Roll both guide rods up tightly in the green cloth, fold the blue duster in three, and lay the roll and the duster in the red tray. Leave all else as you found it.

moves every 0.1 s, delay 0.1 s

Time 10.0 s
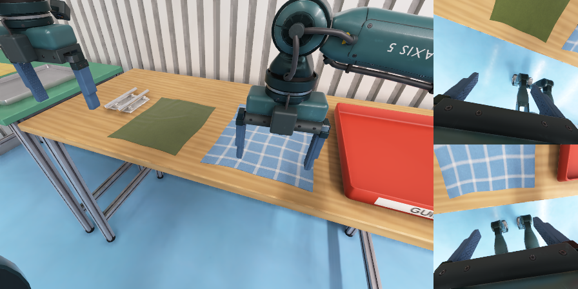C538 R527561322500600499597500474110e593514286 L431542341499600500597501475110e389495280 E515538

hold
B501501500
B502503500
B504507499
B506510498
B509514498
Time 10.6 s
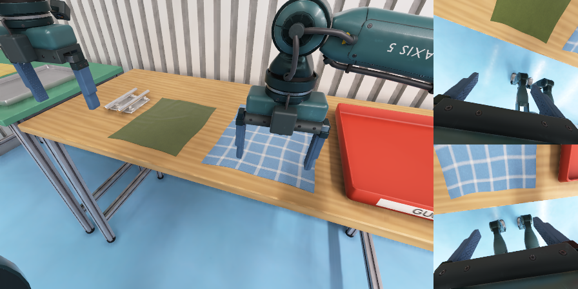C538 R527561322500600499597500474110e593514286 L431542341499600500597501475110e389495280 E515538

B511517498
B513520498
B514522497
B516525496
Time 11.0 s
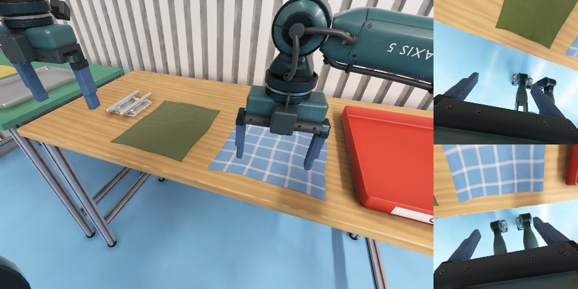C538 R527561322500600499597500474110e593514286 L431542341499600500597501475110e389495280 E515538

B518528496
B519531496
B520532496
B522534495
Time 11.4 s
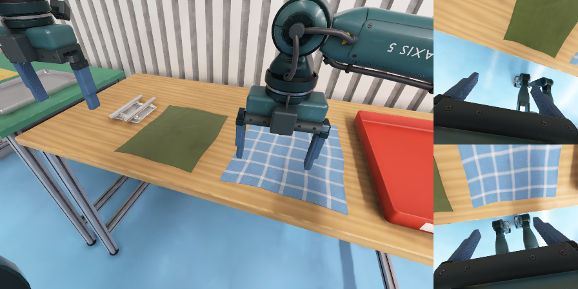C538 R527561322500600499597500474110e593514285 L431542341499600500597501475110e389495280 E515538

B523536495
B524537495
B524538495
B525539495
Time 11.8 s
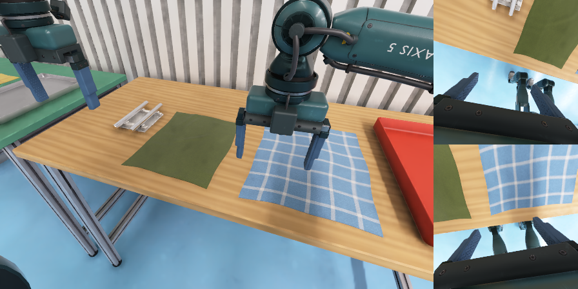C538 R527561322500600499597500474110e593514285 L431542341499600500597501475110e390495280 E515538

B525540495
B525539495
B525539495
B525539494
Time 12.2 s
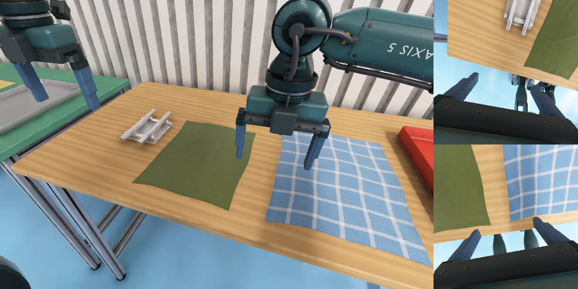C538 R527561322500600499597500474110e593514285 L431542341499600500597501475110e390495280 E515538

B524538495
B524537495
B523536495
B522535495
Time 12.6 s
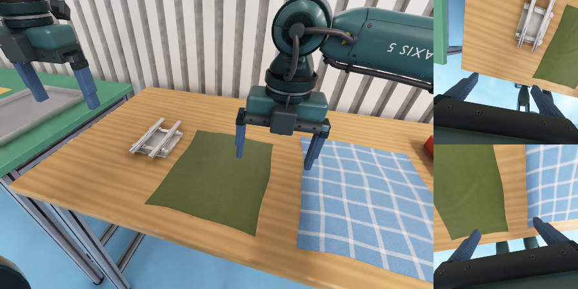C538 R527561322500600499597500474110e593514286 L431542341499600500597501475110e390495280 E515538

B521533496
B520531496
B518528496
B516526496
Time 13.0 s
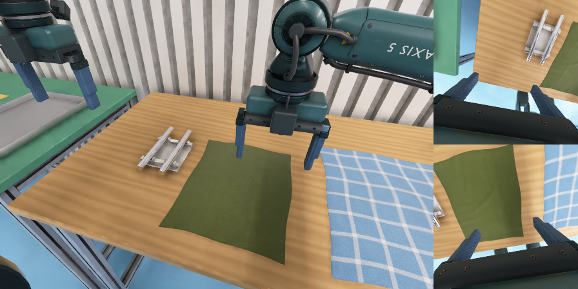C538 R527561322500600499597500474110e593514285 L431542341499600500597501475110e390495280 E515538

B515523497
B513520498
B511517498
B509514498
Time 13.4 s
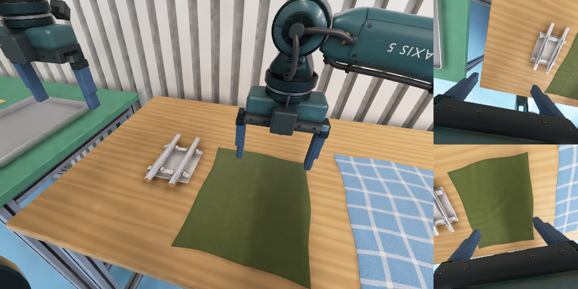C538 R527561322500600499597500474110e593514285 L431542341499600499597501475110e390495280 E515538

B507511498
B505508499
hold
hold
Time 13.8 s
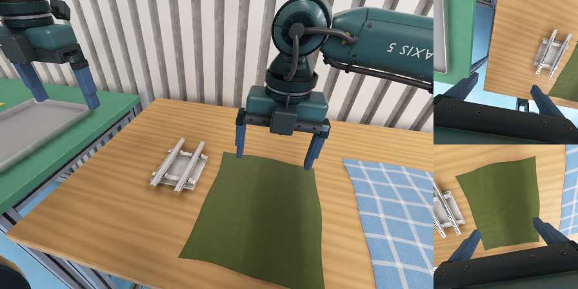C538 R527561322500600499597500474110e593514285 L431542341499600499597501475110e390495280 E515538

hold
hold
hold
E499501
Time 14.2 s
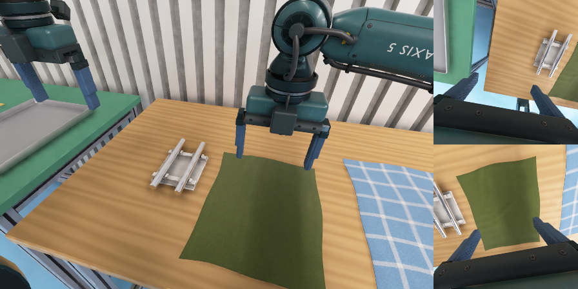C538 R527561322500600499597500474110e593514286 L431542341499600500597501475110e390495280 E515538

E485511
E462527
E442541
E441541
E460528
